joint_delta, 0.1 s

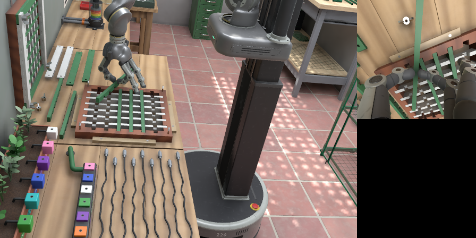R joints 33 59 46 115 -80 48 -110, 524 52 846, -3 2 -100, -91 42 4, 5, tips 0 -16 158, 30 106 170, 0 12 160, -30 106 171. Torso joints 849. Base. Camera 512 1468 1600, -16 -83 -54, -99 10 13

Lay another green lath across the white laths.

R433523514463494529435496t500503499i500500500m500496498r500500500 T501
